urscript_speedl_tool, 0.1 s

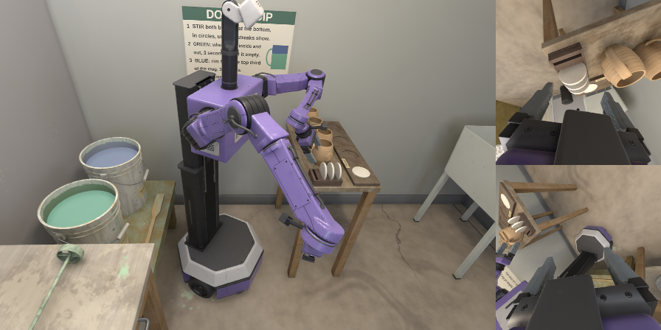R 218 648 515, 13 82 55, -28 57 -78, 94. L 345 689 1047, 55 83 11, 32 -33 89, 94. Base. Camera 1629, 3 60 80, 100 -5 0

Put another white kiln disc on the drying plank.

speedl(in_tool([0.000, 0.000, 0.000, 0.00, 0.00, 0.00]), a=5) # right
rq_move(0) # right
speedl(in_tool([0.035, -0.028, 0.071, 0.02, -0.30, -0.68]), a=5) # left
rq_move(0) # left
set_base([0.000, 0.000, 0.00])
